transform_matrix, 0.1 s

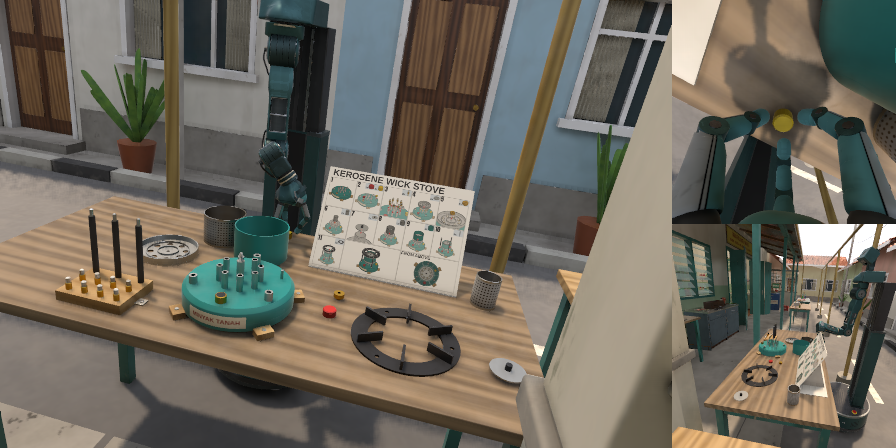R 344 183 35, 0 0 -100, 17 -98 0, 39, tips 0 -29 152, 24 14 152, -24 14 152. Base. Camera 1597 697 595, -90 -26 -36, -32 94 12
matrix: 0.985 0.174 0.002 0.344 0.174 -0.985 0.003 0.183 0.003 -0.002 -1.000 0.035; gripper: 0.039; thumb: 0.000 -0.029 0.152; index: 0.024 0.014 0.152; middle: -0.024 0.014 0.152
base: 0.000 0.000 0.000

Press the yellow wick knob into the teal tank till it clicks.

matrix: 0.985 0.174 0.003 0.343 0.174 -0.985 0.003 0.184 0.004 -0.003 -1.000 0.020; gripper: 0.031; thumb: 0.000 -0.025 0.152; index: 0.020 0.012 0.152; middle: -0.020 0.012 0.152
